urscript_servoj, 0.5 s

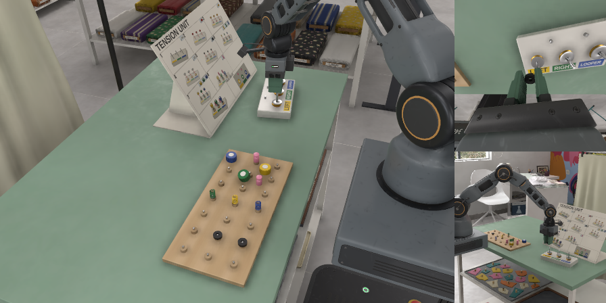R joints 39 46 89 0 45 -52, 457 -325 102, 0 0 -100, 21 -98 0, 19. Torso joints 496. Base. Camera 153 664 701, 33 -70 -63, -92 -40 -4
servoj([0.6866, 0.8008, 1.5554, 0.0042, 0.7877, -0.9057])
rq_move(205)
set_torso([0.496])
set_base([0.000, 0.000, 0.0000])

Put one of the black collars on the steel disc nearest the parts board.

servoj([0.7097, 0.8475, 1.5033, -0.0009, 0.7889, -0.9249])
rq_move(221)
set_base([0.000, 0.000, 0.0002])
